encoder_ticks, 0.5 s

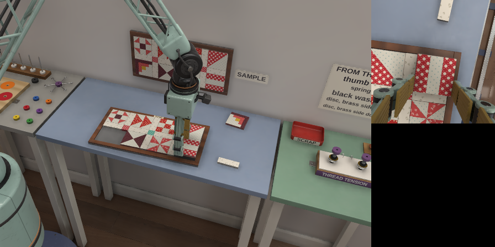R joints 56 32 117 0 32 31, 401 -547 59, 0 0 -100, -100 -6 0, 75. Torso joints 57. Base. Camera -482 -810 972, 72 20 -67, 30 -95 3
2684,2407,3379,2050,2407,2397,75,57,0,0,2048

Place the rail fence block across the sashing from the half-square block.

2679,2419,3387,2050,2386,2401,70,57,0,0,2048
